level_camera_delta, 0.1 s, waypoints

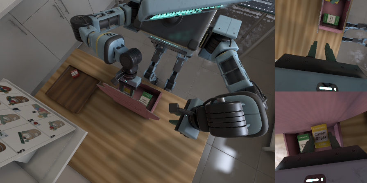R -97 616 226, -21 89 -41, -88 1 47, 47. L 109 491 82, -31 94 17, 50 1 87, 27. Base. Camera 717, -6 93 36, 100 6 0

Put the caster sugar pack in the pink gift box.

R501505501500500500497 L500500500500500500499 B500500500
